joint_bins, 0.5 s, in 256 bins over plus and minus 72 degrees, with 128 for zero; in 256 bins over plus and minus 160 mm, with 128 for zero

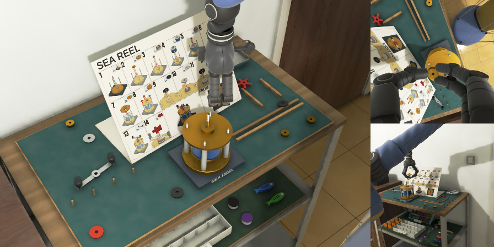R joints 126 29 -116 121 -68 23 36, 638 -92 214, 0 0 -100, -79 61 0, 12, tips 0 -20 158, 15 15 160, -15 15 160. Torso joints 673. Base. Camera 54 594 1039, 49 -49 -72, -70 -72 1

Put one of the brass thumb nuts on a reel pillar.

121 115 128 118 133 124 118 0 128 128 128 128 128 128 128 128 128 128 128 128 128
